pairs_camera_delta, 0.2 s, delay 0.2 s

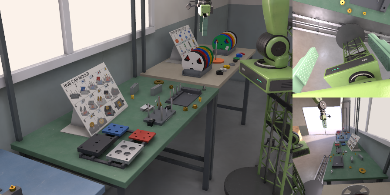R 298 -346 1728, 2 93 37, 3 -37 93, 104. Base. Camera 788, -2 -93 -37

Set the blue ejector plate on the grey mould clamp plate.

position x=-87 y=+37 z=-40 rotation rx=-0.3 ry=+3.0 rz=+1.5
